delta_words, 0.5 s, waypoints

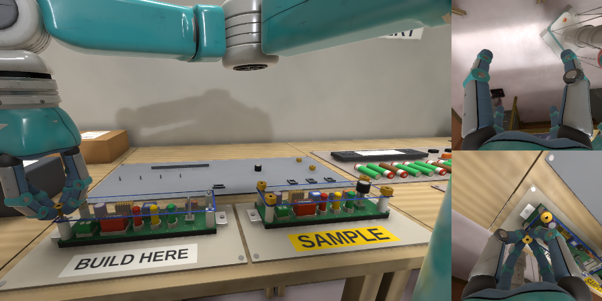R -220 141 215, 0 100 0, 100 0 3, 10, tips 0 -11 122, 12 0 122, 0 13 122, -11 0 122. L -446 -91 -215, 0 100 0, 70 0 72, 126, tips 0 73 123, 73 0 123, 0 -73 123, -73 0 123. Base. Head -46 17. Camera 1057, 0 29 96, 100 0 0

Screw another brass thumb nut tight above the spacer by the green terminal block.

R down 5 away 1 close 10t500515491i479499487m500477486r521499487 L right 0 B500500500
